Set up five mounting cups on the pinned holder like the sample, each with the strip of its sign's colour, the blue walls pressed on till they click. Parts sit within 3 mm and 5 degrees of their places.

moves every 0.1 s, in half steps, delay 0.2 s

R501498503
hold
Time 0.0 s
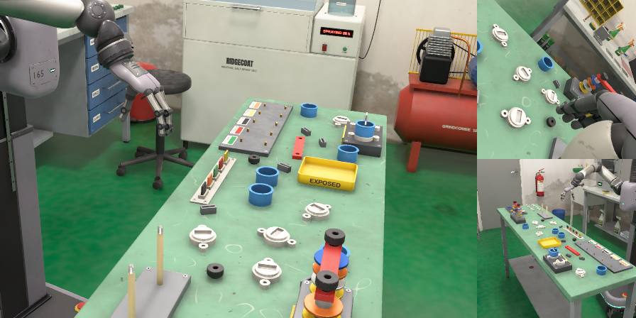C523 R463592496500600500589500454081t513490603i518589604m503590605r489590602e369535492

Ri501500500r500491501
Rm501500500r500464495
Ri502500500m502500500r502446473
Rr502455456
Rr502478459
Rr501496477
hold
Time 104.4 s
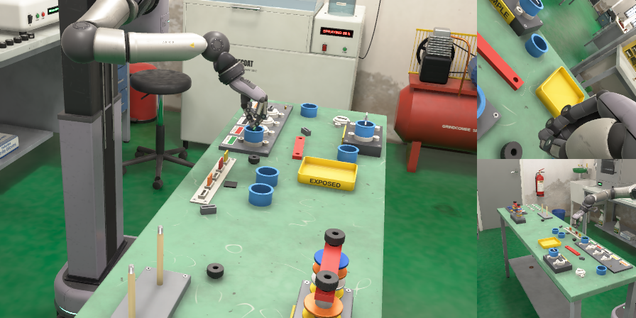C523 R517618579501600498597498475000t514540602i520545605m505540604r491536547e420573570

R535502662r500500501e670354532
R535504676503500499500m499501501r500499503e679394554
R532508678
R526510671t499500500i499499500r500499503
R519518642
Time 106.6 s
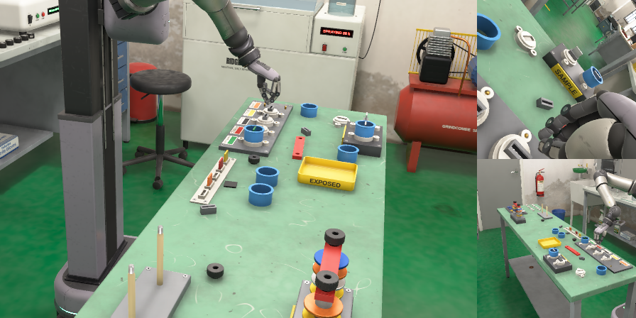C523 R529622636503600499597496475000t513538603i520546605m505542605r491535550e476537586

R484474392t499489501i500506501m500510501r500499504
R475484357t499489501i500506500r500499504
R470490340499500502500m500506500
R465496338e330580437
R463498346e330620455
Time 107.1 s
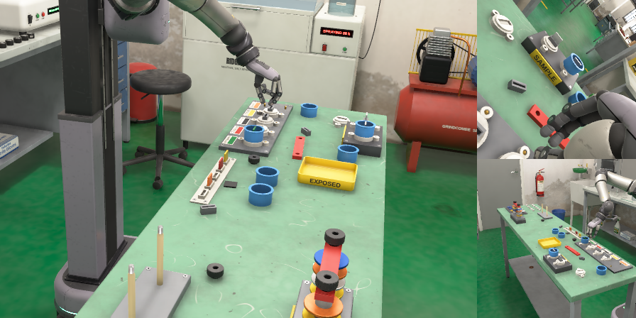C523 R527618617503600499597496475011t512528604i520551605m505551605r491534554e461537577

R463500359e337672476
R463502371502498501500e359688503
R461504376e388672525
R451504364501498503500e408636538
R442504351e423596539
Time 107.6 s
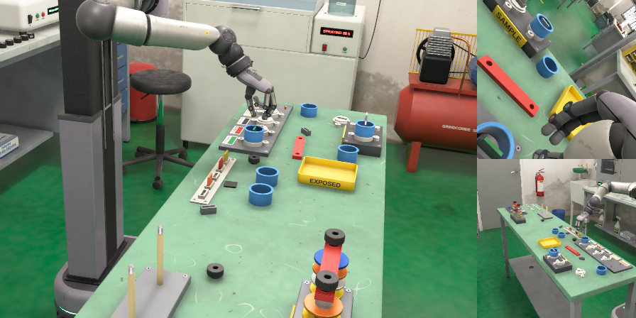C523 R520617588503600499597497475014t512526604i520552605m505553605r491534555e428561568

R432502339498500504500e439568536
R425500335e453546530
R422500338e466530523
R417500342499500502500e477518515
R415498350e486510509
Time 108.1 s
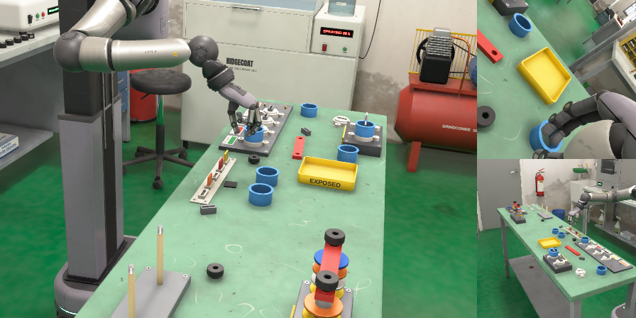C523 R508618557501600500597499475014t512526604i520552605m505553605r491534555e413581575

R418498363499500502500e496504503
R429498389
R444498417
R465498450
hold
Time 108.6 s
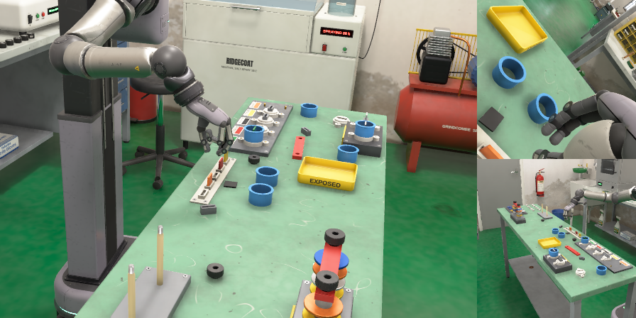C523 R493618530501600500597499475014t512526604i520552605m505553605r491534555e410583577

hold
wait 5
R503498504
hold
hold
hold
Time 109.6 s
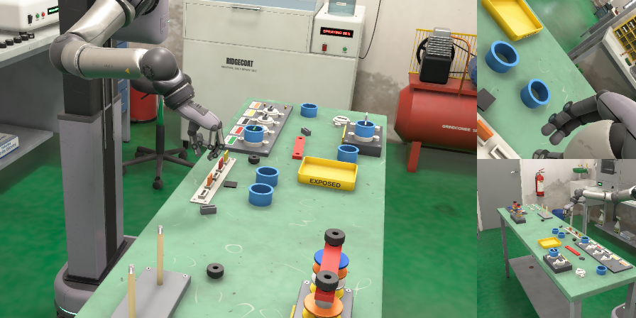C523 R489618525500600500597500475014t512526604i520552605m505553605r491534555e410583576

hold
Rt500496501i500506502m500497498
Rt500485502i499518503m499488488
Rt500473501i496529501m499485473
Rt500469498i496530497m500487464
Rt501476497i495521496m501495470
Ri496510497m501500484
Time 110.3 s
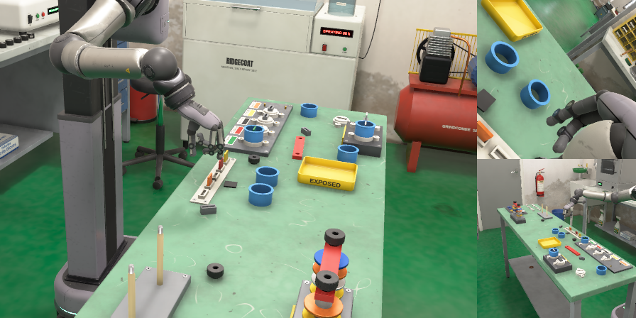C523 R490618525500600500597500475036t512508606i518574608m504539587r491534555e410583576

Rt500494499m500500494
Rm500500498
hold
R503500504500504500500t500508501i499496501m500500499
R511508513500526500500t500511498i499490499
R522516523500552500500t500514493i500488495e490506506
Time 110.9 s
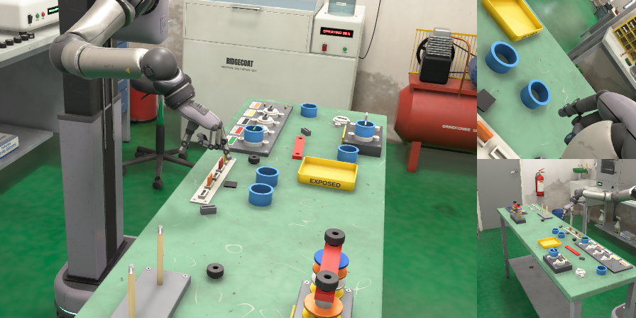C523 R490618525500600500597500475061t513490603i513589604m505537563r491534555e410583576

R529520531500574500500t500512488i500486488e493508505
R534522534500584500500t500510488i500489488e502504501
R536522534500588500500t501510492i501490492e514500494
R538522535498588499500t500502498i500500501e527492487
R538524535499590497500t500504499i501497500m500500498r500500499e542482479
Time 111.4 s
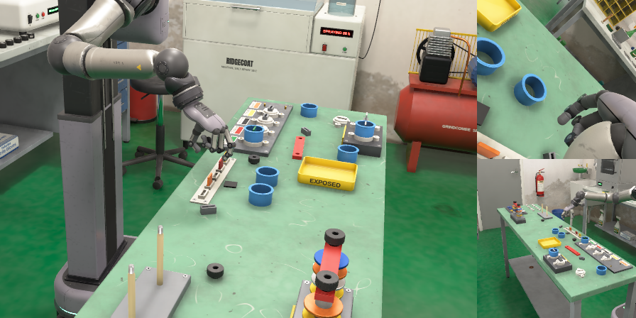C523 R493621529499600500583501445033t513508594i513570595m505537563r491534555e409584577

R538522535499590497500i500498498m500500499r500500501e555454468
R536522534499588497500t500506498i501493496r500500499e570408455
R533522533498584499500t500501500i500498499m500500501r500500501e598356449
R528520528498582499500t500501499i500497499e628318462
R525520526498584499500t500499500i500501500e651326486
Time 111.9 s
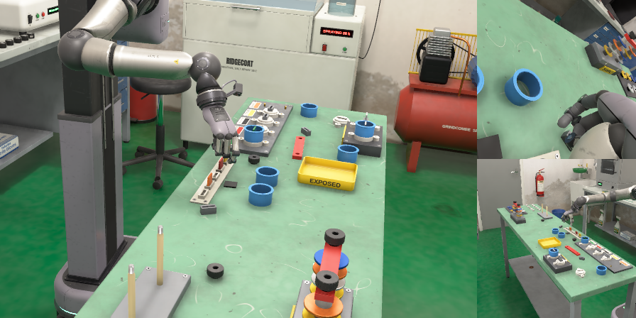C523 R501626536500600501538501408024t513514591i513564591m505537561r491534555e417578572

R522516523498568499500i500501500
R518510518498544499500
R511504513
hold
hold
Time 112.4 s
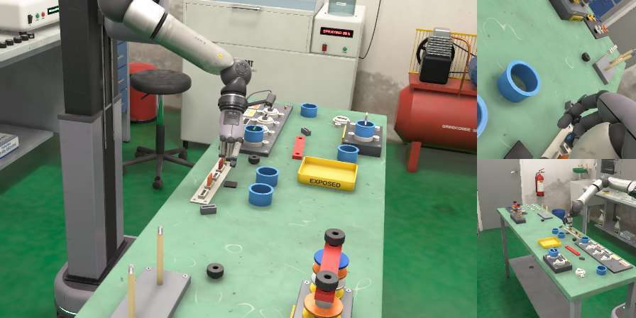C523 R506630541500600500490500400023t513515590i514564591m505537562r491534556e441549568

hold
R501502503
R501526503
R502554501
R502570501
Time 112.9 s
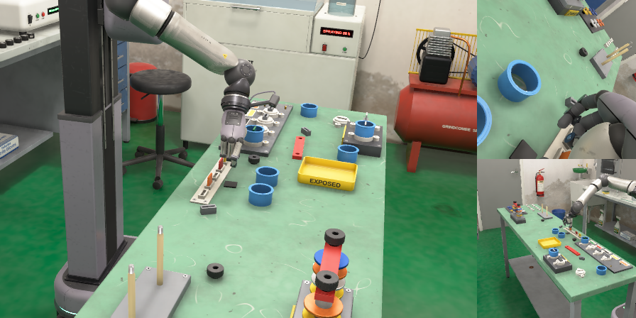C523 R506630541500600500487500401023t513515590i513564591m505537562r491534556e443548569

R502572501
R501558503
R499540502
R498522504
R499510502
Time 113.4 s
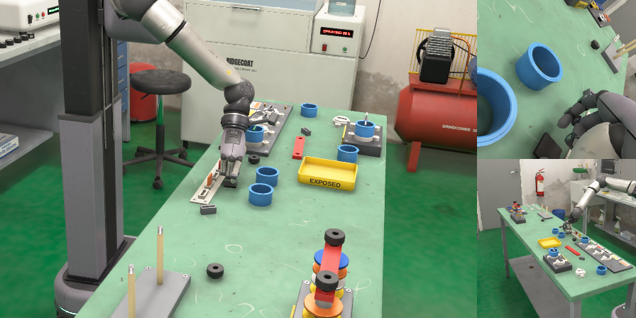C523 R506642541500600500487500401023t513515590i514564591m505537562r491534556e451550570

hold
Rt500503500i500496501
Rt501504500
hold
Ri501496501
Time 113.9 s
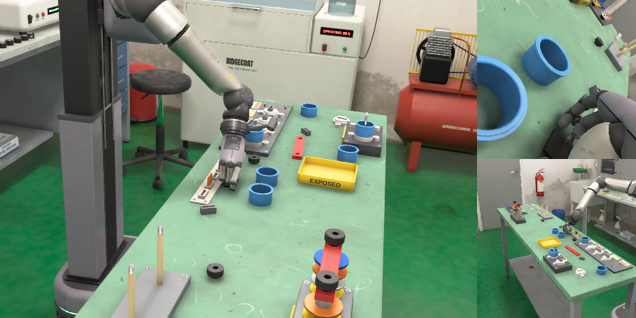C523 R506644541500600499487500401023t513515590i514564591m505537562r491534556e453550571

Rt500502501i500496501
Rt500502501i500496501
Rt500503500i500496501
Ri500496501
Rt501503500i501496501
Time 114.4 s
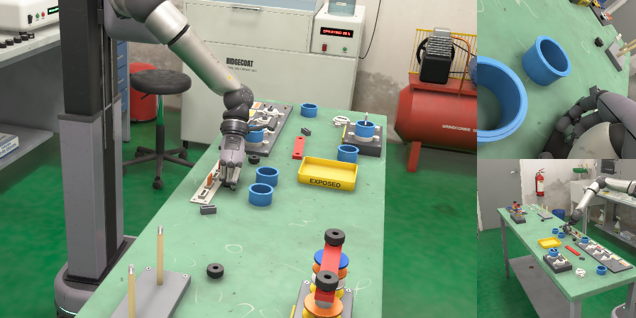C523 R506644541500600499487500401015t514519590i514558591m505537562r491534556e453550571

Rt500499500i500500501
Rt500502499i500498499m500500498r500500498
Rt500503499m500500497
R498502504t500504499i500497499r500500497
R498494504m500500497
R499488502m500500497r500500498
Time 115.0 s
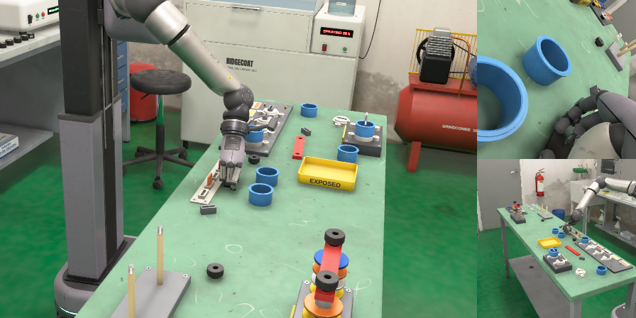C523 R506644541500600500487500401012t514521590i514556590m505537560r491534554e453550571

R499480502r500500498
R499474502
R499470502i501495499m500500497r500500498
R499472502
R499472502
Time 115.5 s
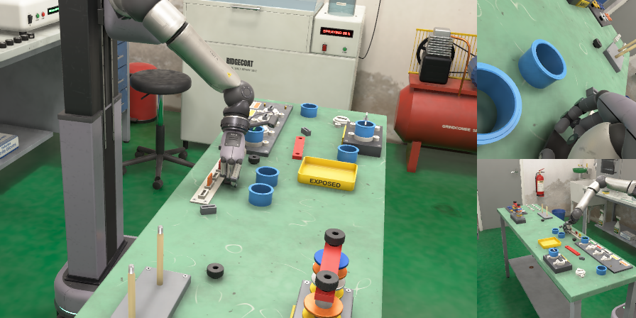C523 R506642541500600500487500401012t514522590i514556591m505537557r491534551e451550570

R499474502m500501499r500501498
R499480502
hold
hold
hold
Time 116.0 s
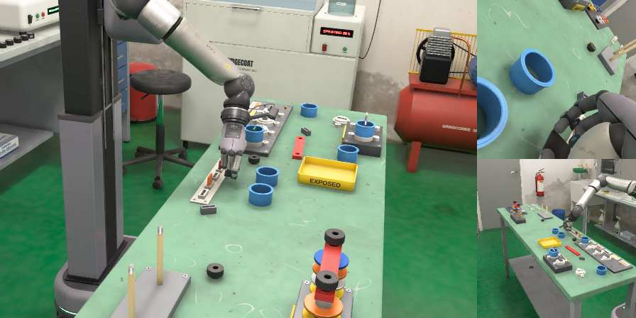C523 R506637541500600500487500401012t514522590i515556592m505538554r491535549e448548570

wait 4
R499498502
hold
hold
R499496502t500502499i500496498r500501500
Rt500501499
Ri500497498m500500501
Rr500500501
R499500502m500499502
